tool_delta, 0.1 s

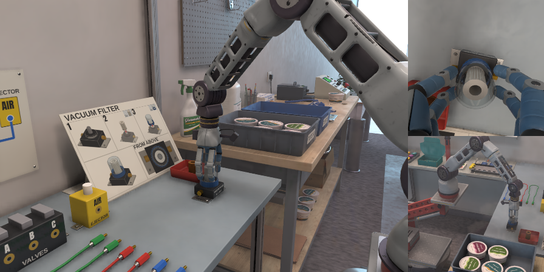R 14 374 913, -1 100 0, -29 0 -96, 54, tips 18 -35 146, 18 35 147, -18 35 146, -18 -35 147. Camera 451, 0 27 96, 100 1 0

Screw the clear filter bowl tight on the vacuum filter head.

R500500501500500500496t500503500i500496500m500497500r500503500
